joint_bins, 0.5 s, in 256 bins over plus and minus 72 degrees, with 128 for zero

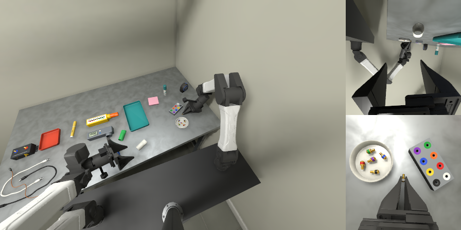R joints -13 40 100 45 60 80, 447 -262 14, 4 51 -86, 100 -7 0, 8. L joints 10 -25 167 -17 33 -19, 259 127 104, 28 -91 -31, 91 36 -20, 75. Camera 21 -24 695, 53 -19 -83, -34 -94 0

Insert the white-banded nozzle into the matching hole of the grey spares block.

132 118 123 129 135 107 11 128 128 128 128 128 128 255
